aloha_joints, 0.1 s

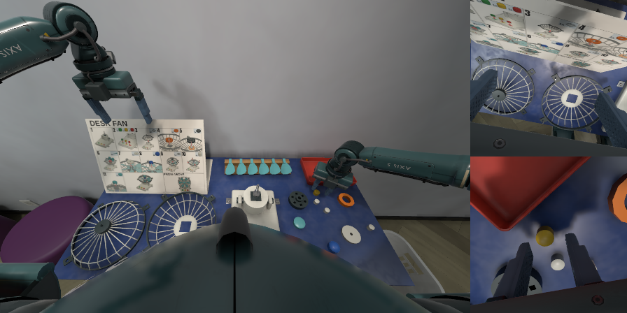R joints 76 62 -106 97 -101 63 -112, 424 -339 841, 0 0 -100, -49 -87 0, 38. L joints 103 54 -90 90 -82 101 -144, 490 309 1127, -1 1 -100, -1 -100 -1, 110. Torso joints 462. Base. Head 0 48. Camera 108 0 1388, 67 0 -74, 0 -100 0
[1.791, 0.941, -1.577, 1.569, -1.438, 1.756, -2.509, 1.00, 1.321, 1.074, -1.854, 1.695, -1.764, 1.091, -1.949, 0.35, 0.462, 0.000, 0.000, 0.000, -0.002, 0.839]

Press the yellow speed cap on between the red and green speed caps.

[1.791, 0.940, -1.577, 1.569, -1.438, 1.756, -2.509, 1.00, 1.309, 1.056, -1.858, 1.675, -1.767, 1.078, -2.052, 0.35, 0.462, 0.000, 0.000, 0.000, -0.003, 0.838]
